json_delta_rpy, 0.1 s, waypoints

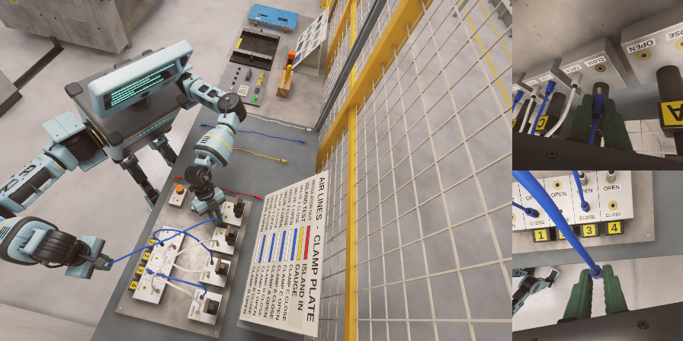R 492 -420 170, 20 14 -97, 61 -79 1, 15. L 627 -64 138, 56 -11 -82, 19 98 -1, 15. Base. Camera 879 -272 1062, -28 45 -85, 73 67 11

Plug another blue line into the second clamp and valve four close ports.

{"right": {"position": {"x": 14.0, "y": -33.2, "z": -10.0}, "rotation": {"roll": 0.9, "pitch": -0.9, "yaw": -1.7}, "grip": 0.00}, "left": {"position": {"x": 21.1, "y": -2.4, "z": -40.0}, "rotation": {"roll": 0.2, "pitch": -0.3, "yaw": 6.2}, "grip": 0.00}, "base": {"forward": 0.1, "left": 0.2, "turn_left": 0.0}}
